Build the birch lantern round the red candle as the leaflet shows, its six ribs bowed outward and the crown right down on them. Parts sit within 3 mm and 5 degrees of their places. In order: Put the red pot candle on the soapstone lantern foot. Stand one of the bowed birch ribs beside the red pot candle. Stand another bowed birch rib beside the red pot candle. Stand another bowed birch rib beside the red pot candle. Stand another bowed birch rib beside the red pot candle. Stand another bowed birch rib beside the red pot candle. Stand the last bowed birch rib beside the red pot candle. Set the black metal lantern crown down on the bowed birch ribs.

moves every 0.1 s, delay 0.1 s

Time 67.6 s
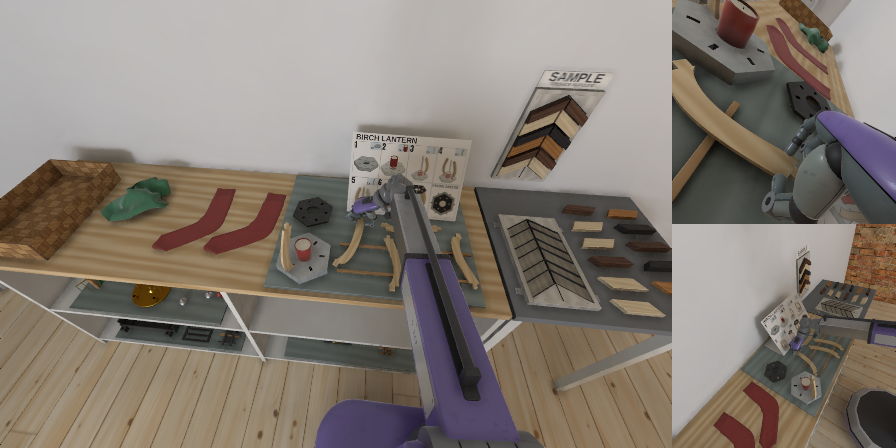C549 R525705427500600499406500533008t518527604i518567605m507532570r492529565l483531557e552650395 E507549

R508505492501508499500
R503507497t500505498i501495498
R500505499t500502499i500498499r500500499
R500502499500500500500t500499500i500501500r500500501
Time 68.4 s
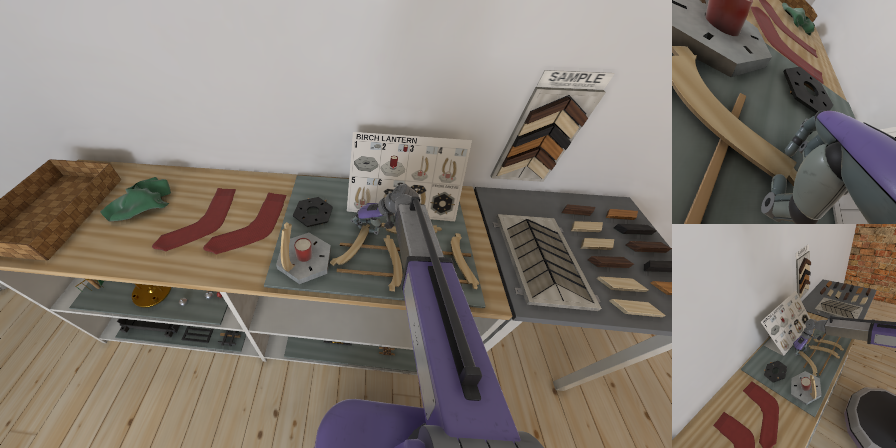C549 R527708424500600500410500543010t518525604i518569605m507532570r492528565l483531557e553652391 E507549

Rt499495501i499507500m500502509r500500505l499501505
Rt499495501m500503512r499502509l499500506
Rm500503510l500501509
Rm500502507r499502507l500501508
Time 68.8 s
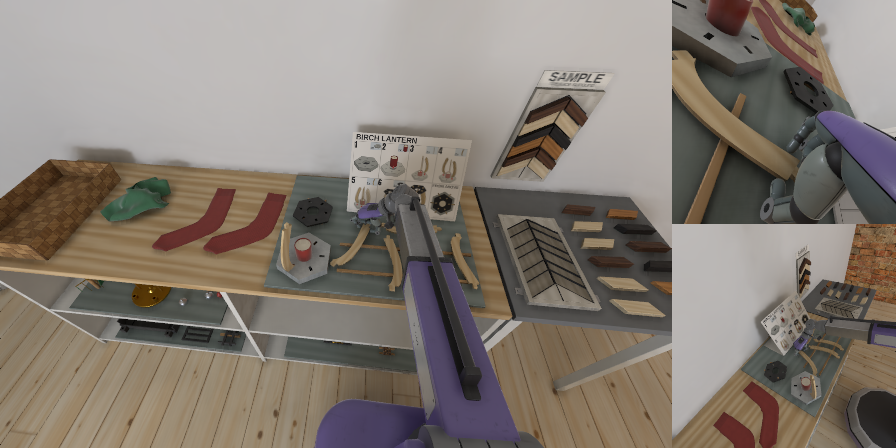C549 R527708424500600500410500543019t517520605i517575605m507534581r492529572l482531562e553652391 E507549

Rm500501504l500501507
Rl500501502
Rm500501502l500500502
R501498499
hold
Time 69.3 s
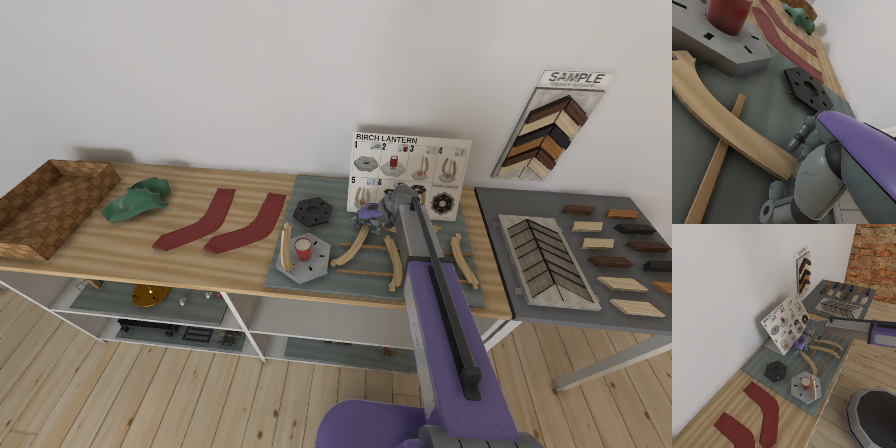C549 R527708424500600500410500543021t517520606i517576605m507536586r491531578l482532569e553652391 E507549

hold
R500498499
R500497499
R501496499
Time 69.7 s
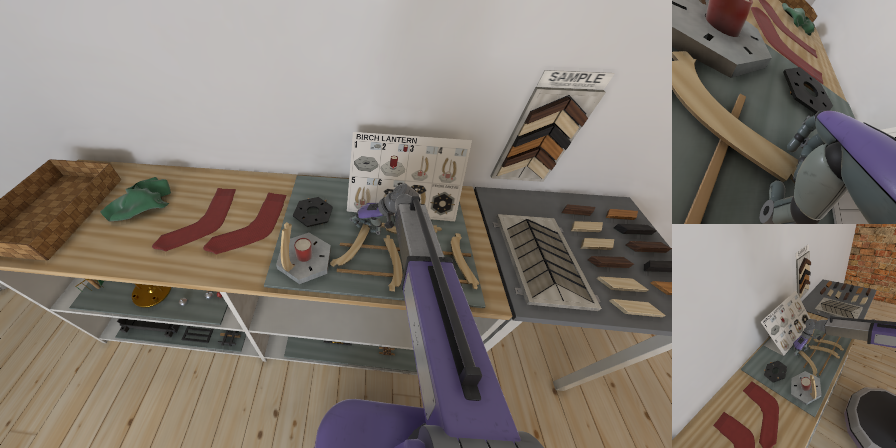C549 R527707424500600500410500543021t517520606i517576605m507536587r491531578l482532570e553651391 E507549

R501494499
R501489499
R501485499
R501483500
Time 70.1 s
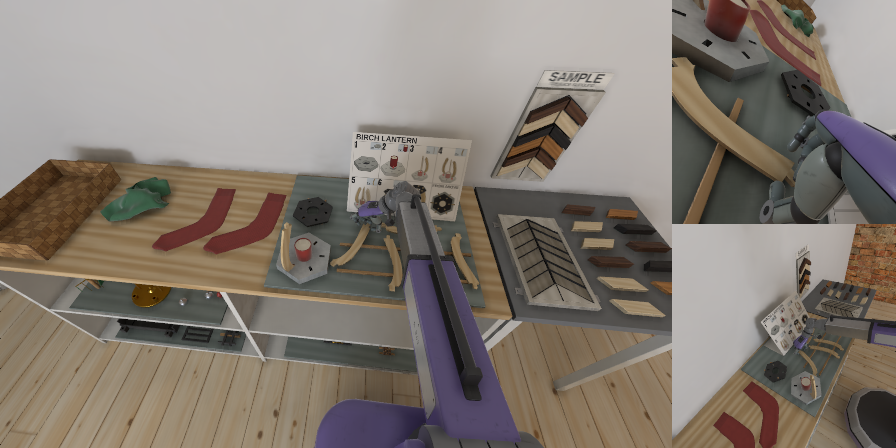C549 R527704424500600500410500543021t517520606i517576605m507536587r491531578l482532570e553648391 E507549

R500484500
R500489499
hold
hold
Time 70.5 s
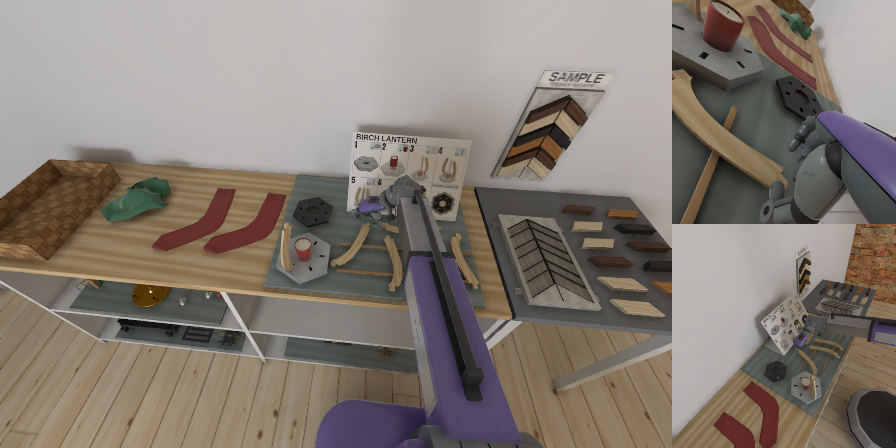C549 R527699424500600500410500543021t517520606i517576605m507536587r491531578l482532570e553644391 E507549

hold
Rt500499501i500502502
Rt501496506i499508509
Rt502486513i498517513
Rt500477514i499521511
Rt497476510i500516505
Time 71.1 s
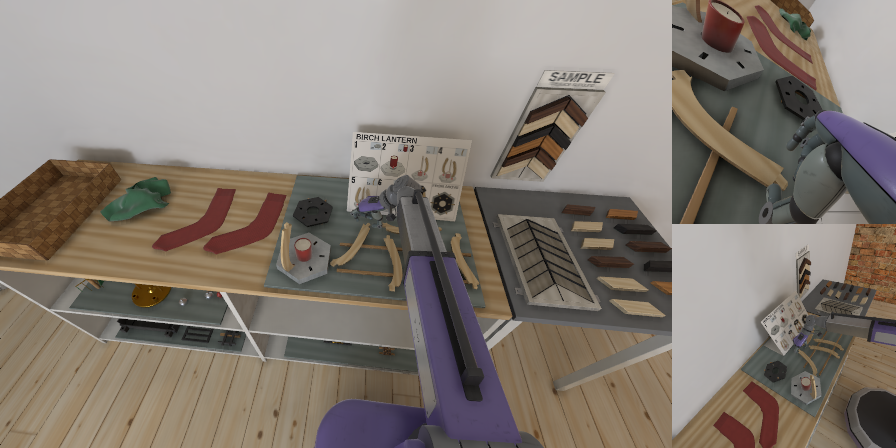C549 R527699424500600500410500543036t518511615i515588617m507536587r491531578l482532570e553645391 E507549

Rt499485504i501509501
Rt500492501i501505499
hold
Rt498498500
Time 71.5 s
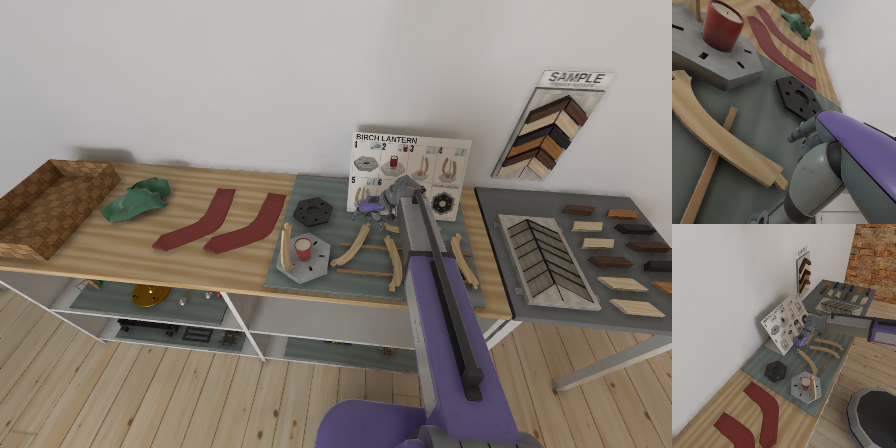C549 R527699424500600500410500543063t517491622i516602619m507536587r491531578l482532570e553645391 E507549

Rt498505500i500498501
R501499499500501501500t498509500i499494502
Rt499511500i499491503
R501499498501500501500t500510499i500492502
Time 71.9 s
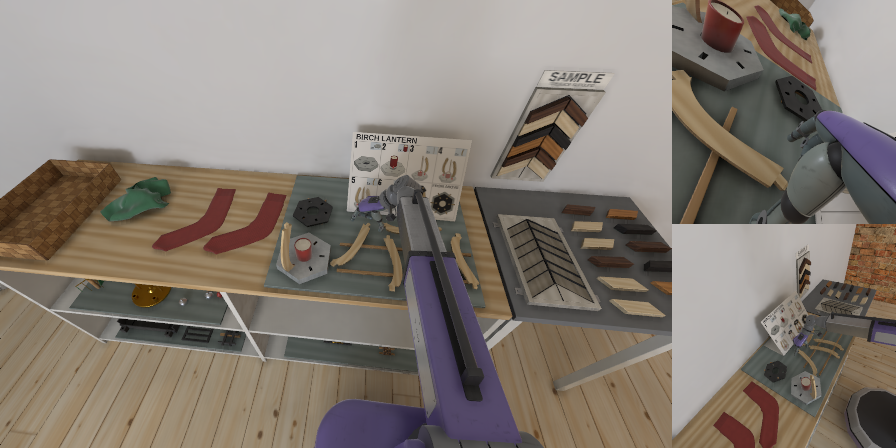C549 R527699424500600500410500543056t515497622i515599620m507536587r491531578l482532570e553645391 E507549

R501499498501500501500t500510500i500491502
Rt500511500i500491502
R500499499500501501500t500510500i500491501
R500499498i500491501
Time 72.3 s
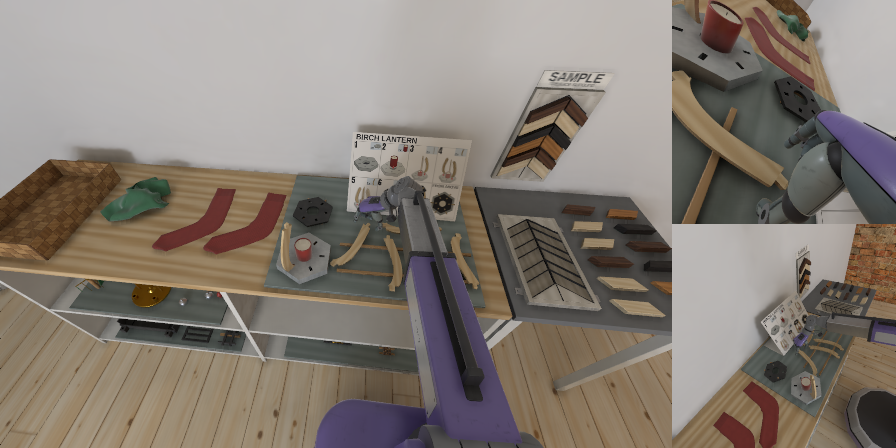C549 R527699424499600501410499544038t515509622i515588622m507536587r491531578l482532570e554645390 E507549

R501499498501501501500t500505500i500496500
Rt500504500i500495500
R501499499501500501500i501488500m500499499r500500498
R501499499500501501500t500494500i500498500m499500500r500501500
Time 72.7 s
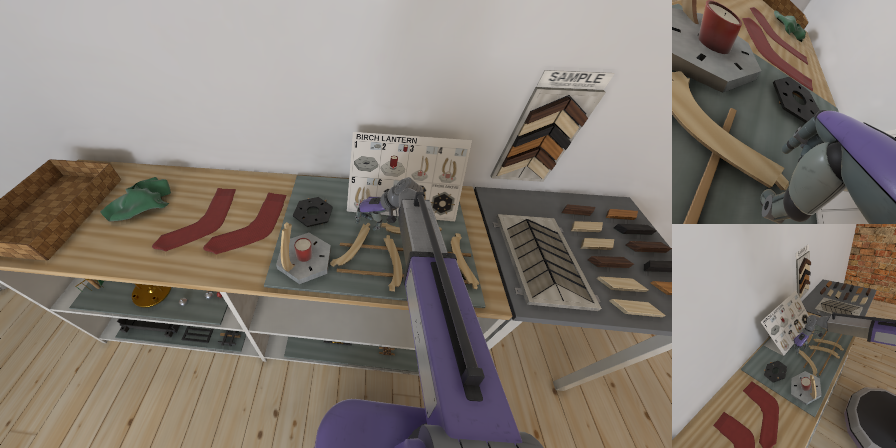C549 R527699424497600501411497545027t515516622i515580623m507536587r491531578l482532570e554645389 E507549

R501499498500501501500t500497500i499498500
Rt500501500
Rr500500499
Rt500505500
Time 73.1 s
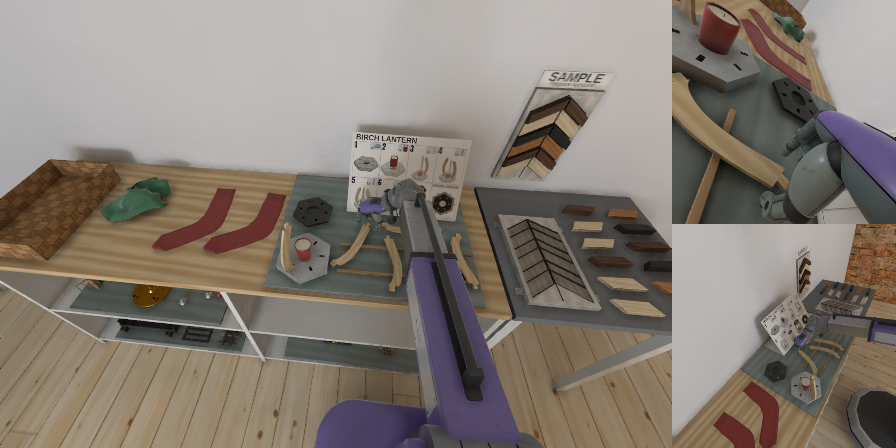C549 R527699423496600502411496545027t515515622i515576623m506536587r491532579l482532570e554646389 E507549

Rt501507499i501492500m500499499r500499498l501500500
Rt501512498i502486499m501498496r500499496l501499497
Rt499500500i500502500m501500500r500499500l500500501
Rt499498501i499506500m500501501l500501502
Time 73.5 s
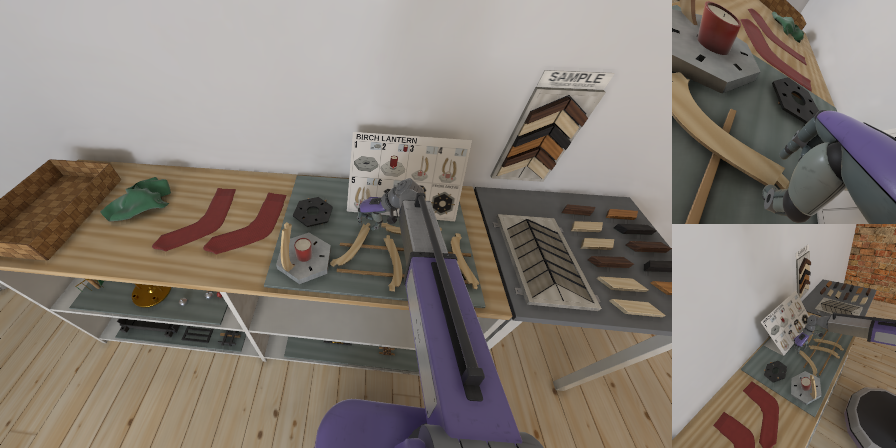C549 R527699423496600502411496545012t516524621i516567623m506535585r491531577l482531568e554646389 E507549

Rt500495501i499509500r500500501l500501502
Rt500498500l500501501
hold
R500502500
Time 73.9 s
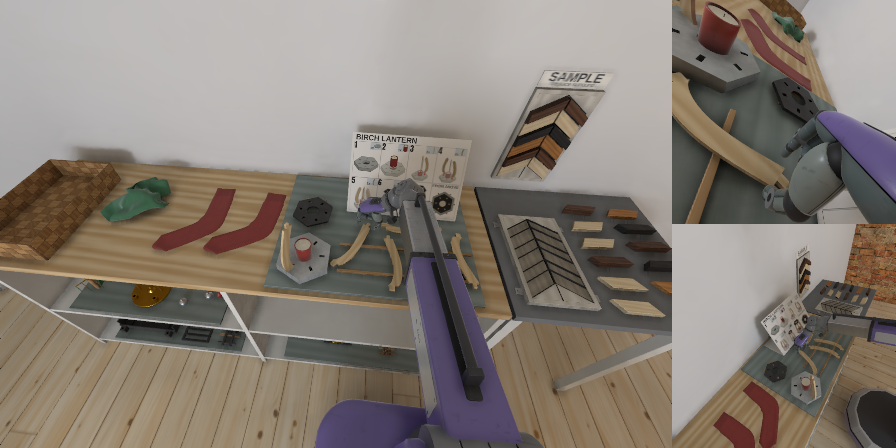C549 R527699423496600502411496545021t515520622i515575623m506536587r491531578l482532570e554646389 E507549

R500508500
R500511499500499500500
R500510499
R500506499
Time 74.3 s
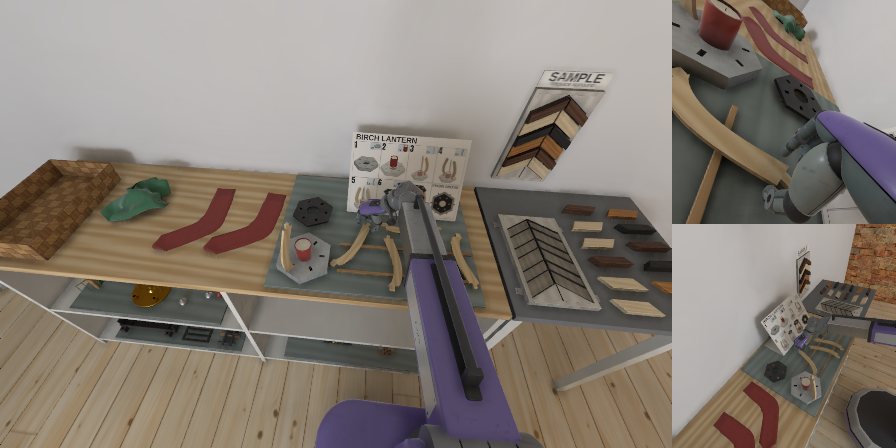C549 R527703424496600501411496545022t515519622i515576623m506536587r491531578l482532570e554649389 E507549

hold
R501499499
Rt500502500
Rt500506500i500496500
Rt500505500
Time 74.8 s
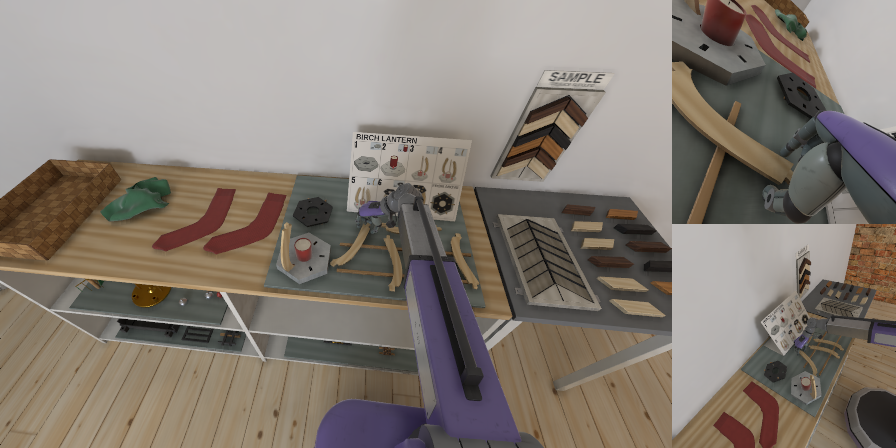C549 R527704424496600501411496545019t515521622i515575623m506536587r491531578l482532570e554650389 E507549

Rt500504500
Rt500504500i500497500
hold
Rt500504500i500497500
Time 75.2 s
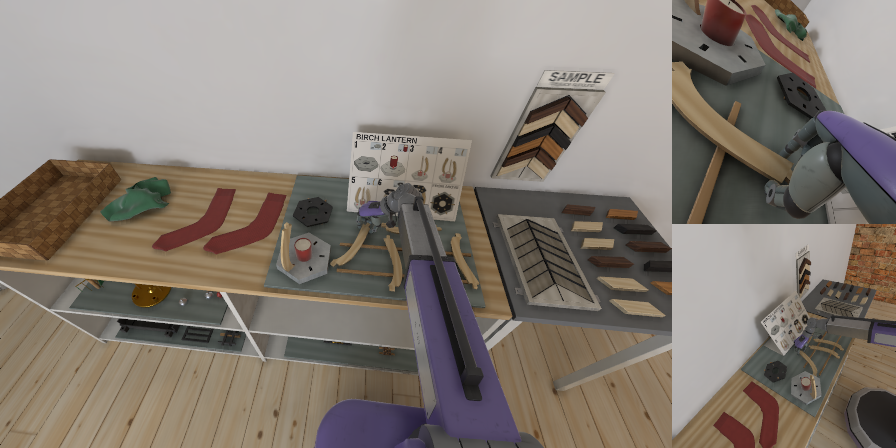C549 R527704424496600501411496545012t515527622i515571623m506536587r491531578l482532570e554650389 E507549

Rt500504500i500497500
Rt500500499i500501500
Rt500504499i500496500m500499498r500500498l501500499
Rm500498496r500499496l501499497
Rt500505499i500495499r500499496l501499496
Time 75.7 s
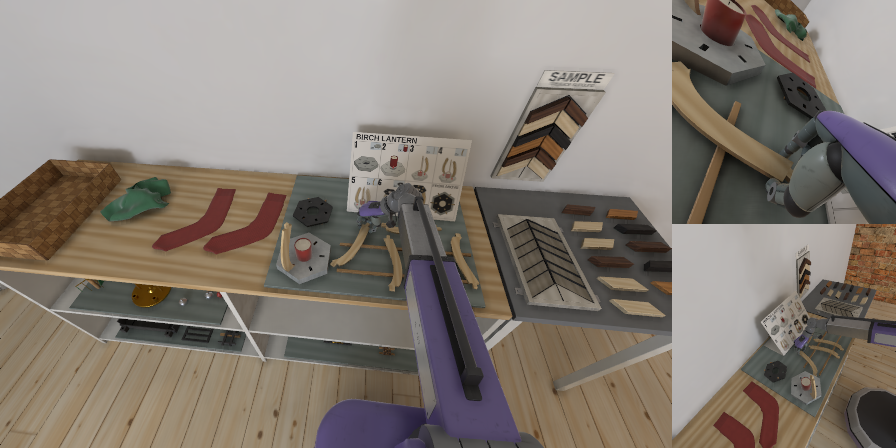C549 R527704424496600501411496545010t515528622i515570623m506536585r491531577l482532569e554650389 E507549

Rt500506499i500494499m500498496r500499496l501499496
Rm501499496r500499496l501500497
Rt501507499r500499496l501500498
R500498499m500499497r500499496
R500494499501500500500
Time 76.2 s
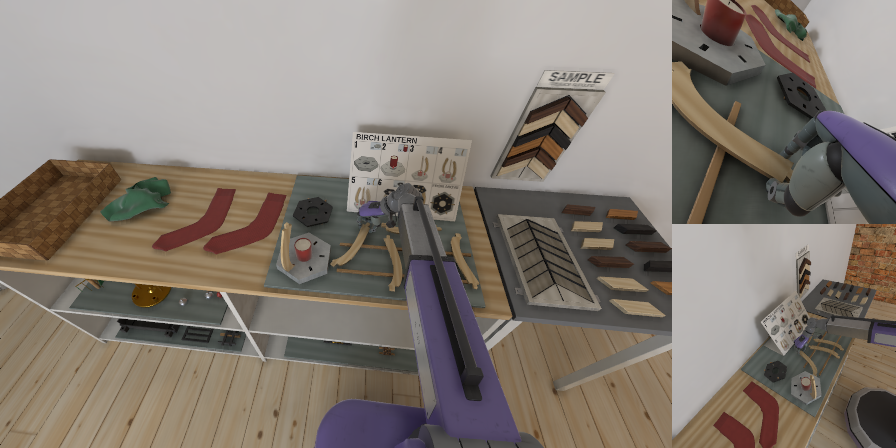C549 R527704424496600501411496545009t515528622i515569623m507534580r492530572l483531564e554650389 E507549

R500488498
R500482497501500499500
R499477495502500499500
R497471492503500499500
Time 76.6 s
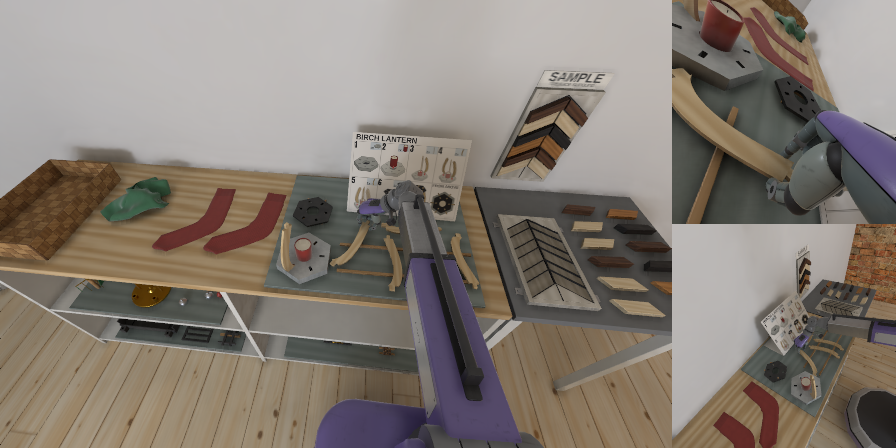C549 R527699423497600503411496545008t515528622i515570623m506533579r492529571l483531563e553644387 E507549

R495464489503500499500
R493460485504501498500
R492457481505501497500
R489457474506500497500
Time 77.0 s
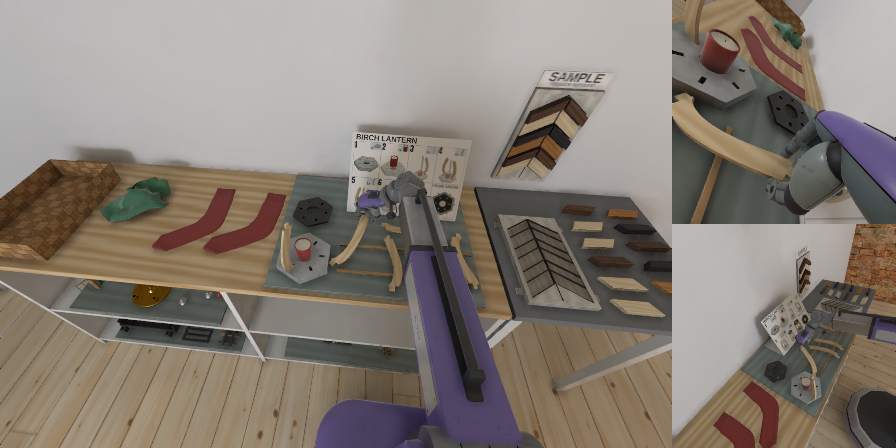C549 R524684418500600509411496545008t515528622i515570623m506533579r492529571l483531563e550630378 E507549

R485458468507500497500
R482462462509500496500
R481467460509500496500
R482469463508500496500
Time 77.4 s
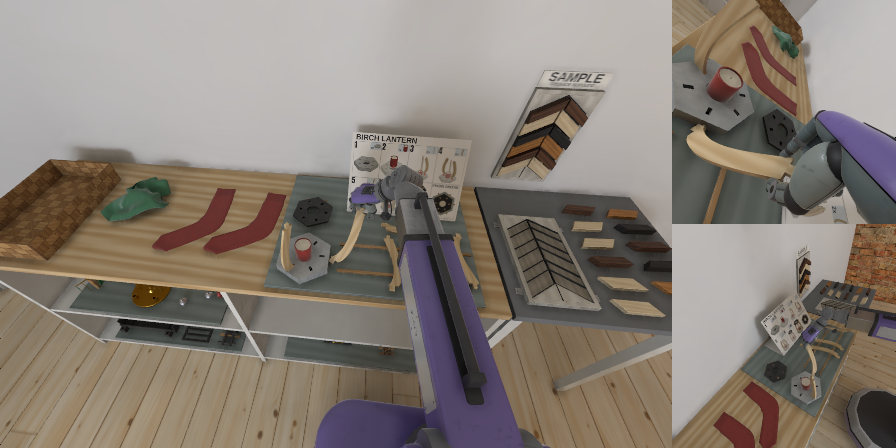C549 R518666405506598520411496545008t515528622i515570623m506533579r492529571l483531563e541617357 E507549

R485469469506500496500t499506498m500500499r500500498l501500500
R491467480503498497500
R496467489501495496500
R498474492499489491500
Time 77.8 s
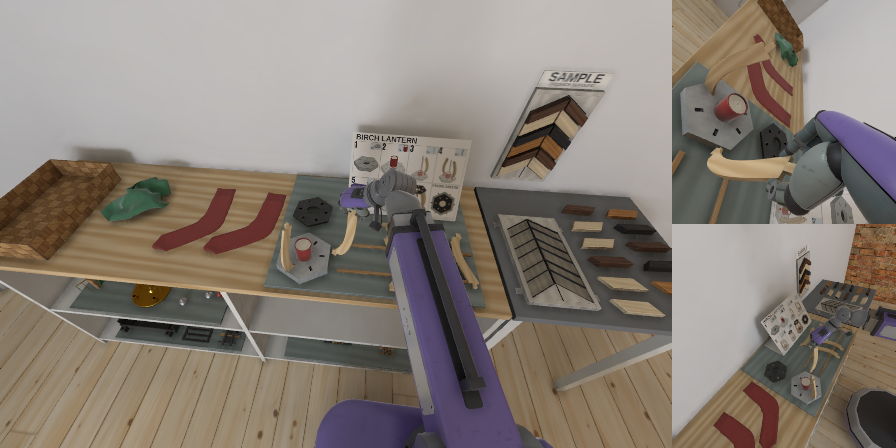C549 R512653394511595528410498543008t514528622i515570623m507533578r492529571l483531563e536606346 E507549

R497484490498483486500
R497491490498481484500
R498494490499482485500
R499497492500486490500
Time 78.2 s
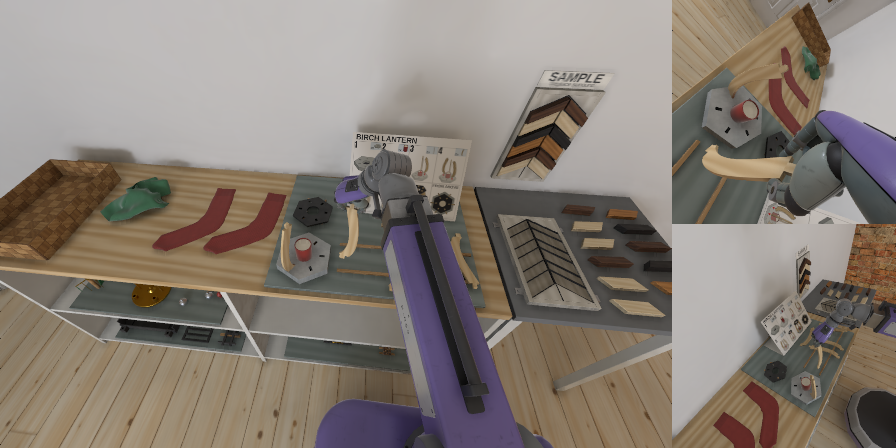C549 R511646390523592531404517520008t514528622i515570623m507533578r492529571l483531563e530598348 E507549

R500498495500492494500
R500498498500496497500
hold
hold
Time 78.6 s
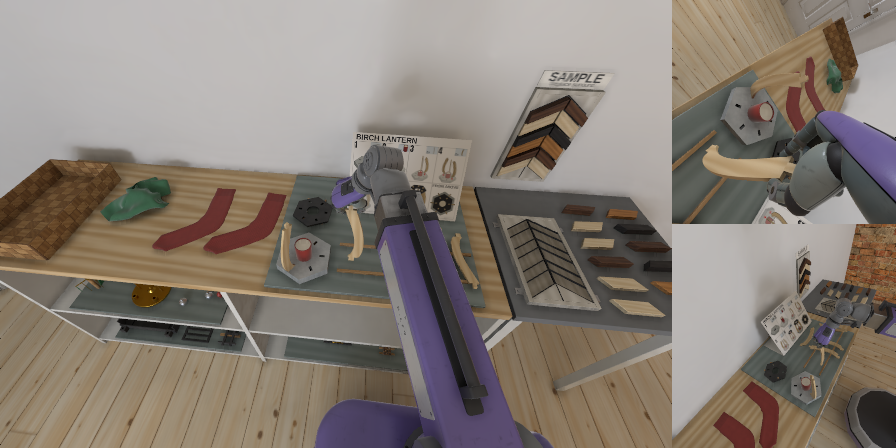C549 R511646389527590534404525510008t514528622i515570623m507533578r492529571l483531563e529597348 E507549

hold
hold
R501500499t502506499
R502500499
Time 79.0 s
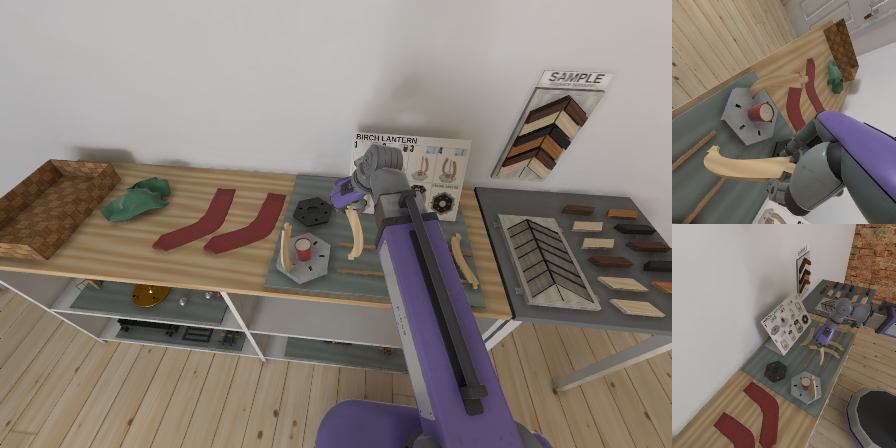C549 R511646389527590534404525510008t514528622i515570623m507533578r492529571l483531563e529597348 E507549

R502500499
hold
hold
hold
